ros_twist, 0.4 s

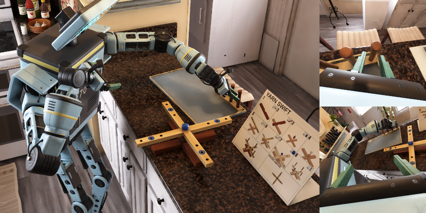R 281 -115 410, 18 90 -40, 85 -35 -39, 110. L 707 421 94, 67 33 -66, 41 -91 -3, 36. Base. Camera 982 -1273 1209, -31 75 -58, 92 39 1

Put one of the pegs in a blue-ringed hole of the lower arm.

right_twist: {linear: {x: 0.000, y: 0.000, z: 0.000}, angular: {x: 0.00, y: 0.00, z: 0.00}}
right_gripper: {position: 0.110}
left_twist: {linear: {x: 0.040, y: 0.022, z: -0.031}, angular: {x: 0.00, y: 0.00, z: 0.00}}
left_gripper: {position: 0.036}
cmd_vel: {linear: {x: 0.000, y: 0.000}, angular: {z: 0.000}}
